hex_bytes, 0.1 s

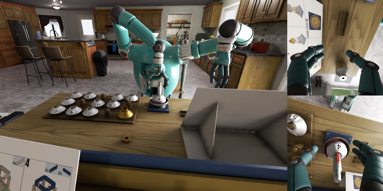R 84 308 806, -1 100 -2, 99 1 17, 91, tips 0 -54 146, 12 53 147, -12 53 147. L 350 219 627, -1 100 0, 1 0 100, 57, tips 0 37 146, 12 -37 147, -12 -37 147. Base. Camera 423, 0 42 91, 100 0 0

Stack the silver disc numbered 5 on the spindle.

87A7128217F47FD75A47A8008008008008008008008008008008008008008008008D4800800800800800800800800800800800800
